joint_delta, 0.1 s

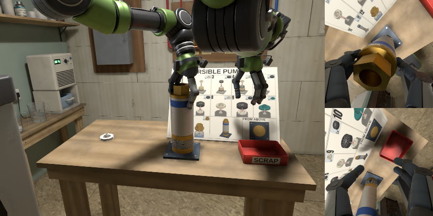R joints 25 16 81 34 -75 121, 583 -388 988, 0 0 -100, -85 -53 0, 67, tips 0 -43 145, 12 41 147, -12 41 147. L joints -39 38 49 27 -93 78, 529 -174 994, 16 14 -98, -77 -60 -21, 71, tips 0 44 145, 12 -44 147, -12 -44 147. Torso joints 816. Base. Camera -172 -237 1177, 94 18 -29, 17 -98 -4

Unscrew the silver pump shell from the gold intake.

R500500500500500500501t500499500i500500500m500500500 L500466559490650835485t500472495i500523497m500524497 B500500500
